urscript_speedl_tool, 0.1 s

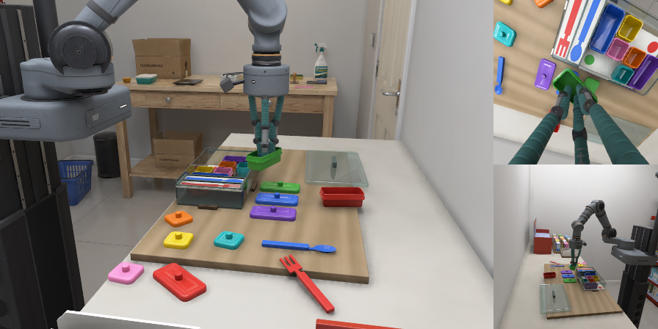R 42 283 902, 0 100 0, -82 0 57, 18. Base. Camera 409, 0 33 95, 100 0 0

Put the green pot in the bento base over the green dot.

speedl(in_tool([-0.031, 0.124, 0.004, 0.01, -0.04, -0.73]), a=5)
rq_move(220)
set_base([0.000, 0.000, 0.00])
